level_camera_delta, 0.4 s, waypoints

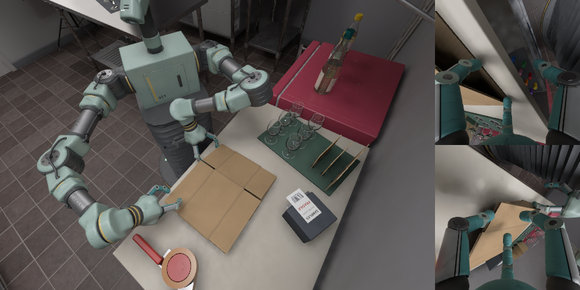R -206 676 220, 40 75 52, 46 -66 60, 50, tips 0 -34 147, 28 16 146, -28 16 146. L -103 748 459, 27 94 -20, -75 34 57, 100, tips 0 58 147, 50 -29 146, -50 -29 147. Base. Camera 754, -5 83 55, 100 6 0

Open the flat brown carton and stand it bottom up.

R516457520506499495495t500508498i500500500m499501500 L501509500502500502499t500500500i506504501m501508501 B500500500
